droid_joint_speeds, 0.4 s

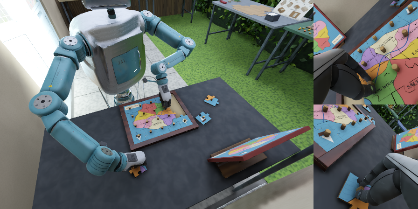R joints 79 52 -81 62 117 -59 -67, 583 -346 26, 0 0 -100, 45 89 0, 1, tips 15 33 125, 16 56 126, 7 43 69. L joints 77 21 -90 114 32 -80 75, 456 -12 40, 0 -1 -100, -93 36 0, 2, tips 15 -35 125, 16 -60 126, 6 -43 69. Torso joints 256. Base. Camera 796 -450 677, -45 49 -75, 74 67 -1

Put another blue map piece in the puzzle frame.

[0.15, 0.14, -0.04, 0.41, -0.19, 0.10, 0.53, 1.00, 0.000, 0.000, 0.000, 0.000, 0.000, 0.000, 0.000, 0.000, 0.000, 0.03, 0.01, 0.03, 0.01, 0.05, -0.02, -0.02, 0.87, 0.000, 0.023, 0.000, -0.003, -0.023, 0.000, 0.000, 0.000, 0.005, 0.000, 0.000, 0.000, 0.000]
